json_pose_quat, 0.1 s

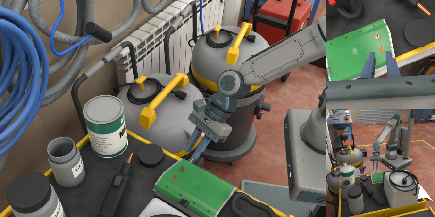R 491 246 1009, 38 44 -81, 75 -66 0, 20. Camera 463 828 1760, 13 -69 -71, -98 -19 0
{"arm": {"position": [0.491, 0.246, 1.009], "rotation": [0.127, -0.867, -0.394, -0.279], "gripper": 0.020}}

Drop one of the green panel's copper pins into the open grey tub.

{"arm": {"position": [0.495, 0.250, 1.003], "rotation": [0.128, -0.866, -0.394, -0.279]}}
